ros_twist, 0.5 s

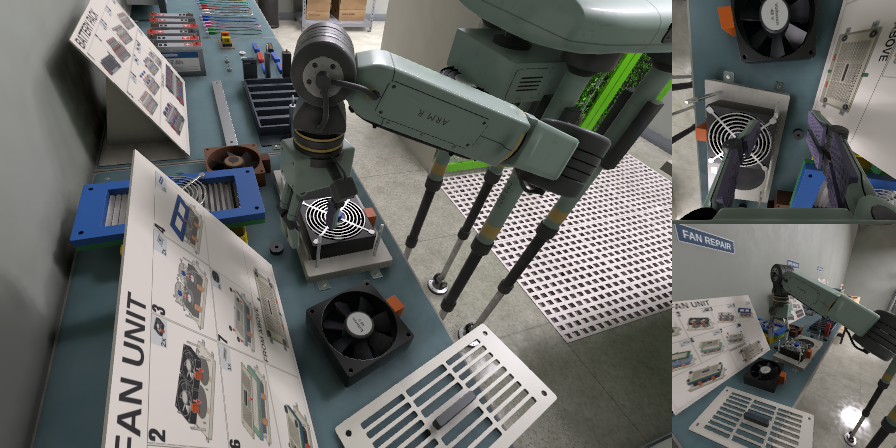R 645 248 121, 1 -1 -100, 98 18 0, 59. Base. Camera 769 623 513, -29 -65 -70, -94 31 9

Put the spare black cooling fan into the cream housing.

twist: {linear: {x: -0.064, y: 0.226, z: -0.046}, angular: {x: 0.00, y: 0.00, z: 0.12}}
gripper: {position: 0.059}
cmd_vel: {linear: {x: 0.000, y: 0.000}, angular: {z: 0.000}}
